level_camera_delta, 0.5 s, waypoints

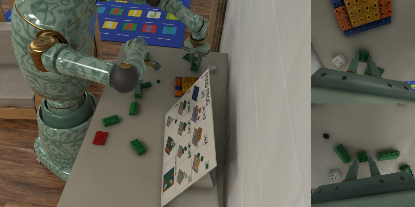R -76 1000 1076, 0 100 -1, 1 -1 -100, 30. L 188 1015 1260, 1 100 -1, -85 1 52, 25. Base. Camera 1790, 0 71 70, 100 0 0

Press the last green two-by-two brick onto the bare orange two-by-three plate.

R500500500500500500500 L510457433500460501475 B500500500
